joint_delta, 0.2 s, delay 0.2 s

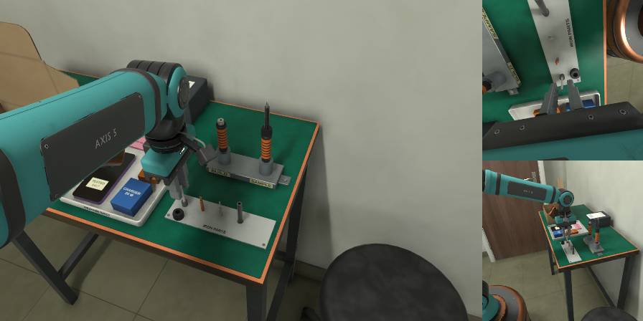R joints -4 0 111 0 69 -81, 638 36 55, 0 0 -100, -100 10 0, 19. Camera 238 -217 582, 67 21 -71, 27 -96 -3

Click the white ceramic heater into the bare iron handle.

R499506517500476500500
